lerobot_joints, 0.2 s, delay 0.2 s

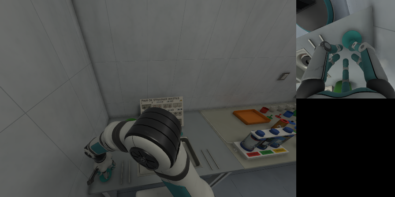R joints -57 23 116 -1 42 42, 316 397 933, 1 -1 -100, 96 27 0, 35, tips 0 -26 146, 24 -8 147, 15 20 147, -15 21 147, -24 -8 146. Torso joints 684. Base. Camera 28 178 1648, 82 -10 -57, -13 -99 0
{"j1.pos": -57.4, "j2.pos": 22.8, "j3.pos": 115.6, "j4.pos": -0.7, "j5.pos": 41.6, "j6.pos": 42.0, "grip.pos": 22, "thumb_x.pos": 0.0, "thumb_y.pos": -25.9, "thumb_z.pos": 146.4, "index_x.pos": 24.3, "index_y.pos": -7.6, "index_z.pos": 147.0, "middle_x.pos": 14.8, "middle_y.pos": 20.2, "middle_z.pos": 146.8, "ring_x.pos": -14.7, "ring_y.pos": 20.7, "ring_z.pos": 146.9, "little_x.pos": -24.1, "little_y.pos": -7.9, "little_z.pos": 146.5, "t1.pos": 684.4, "forward.pos": 0.0, "left.pos": 0.0, "turn_left.pos": 0.0}

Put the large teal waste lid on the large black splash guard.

{"j1.pos": -59.4, "j2.pos": 25.5, "j3.pos": 112.7, "j4.pos": -0.3, "j5.pos": 41.7, "j6.pos": 43.6, "grip.pos": 16, "thumb_x.pos": 0.0, "thumb_y.pos": -23.5, "thumb_z.pos": 145.4, "index_x.pos": 16.7, "index_y.pos": -5.6, "index_z.pos": 144.3, "middle_x.pos": 10.2, "middle_y.pos": 14.5, "middle_z.pos": 144.1, "ring_x.pos": -10.7, "ring_y.pos": 14.2, "ring_z.pos": 144.2, "little_x.pos": -18.6, "little_y.pos": -5.7, "little_z.pos": 144.2, "t1.pos": 684.4, "forward.pos": 0.0, "left.pos": 0.1, "turn_left.pos": 0.0}
